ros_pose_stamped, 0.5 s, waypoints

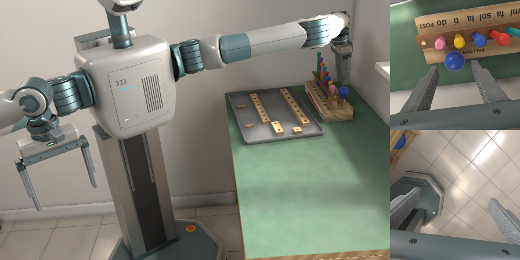R 413 -343 288, 0 0 -100, 0 -100 0, 128. L 220 892 160, 6 10 -99, -85 53 0, 62. Base. Camera 1252 -414 833, -78 42 -48, 52 84 -12
right_pose: {position: {x: 0.4127, y: -0.3430, z: 0.2879}, orientation: {x: 1.000, y: 0.000, z: -0.001, w: 0.001}}
right_gripper: {position: 0.1280}
left_pose: {position: {x: 0.2204, y: 0.8924, z: 0.1603}, orientation: {x: -0.483, y: 0.874, z: 0.028, w: 0.052}}
left_gripper: {position: 0.0618}
base: {forward: 0.0000, left: 0.0000, turn_left: 0.000}

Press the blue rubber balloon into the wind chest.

right_pose: {position: {x: 0.4126, y: -0.3434, z: 0.2878}, orientation: {x: 1.000, y: 0.000, z: -0.001, w: 0.001}}
left_pose: {position: {x: 0.1768, y: 0.8233, z: 0.2352}, orientation: {x: -0.483, y: 0.874, z: 0.027, w: 0.052}}
base: {forward: -0.0002, left: 0.0001, turn_left: 0.000}
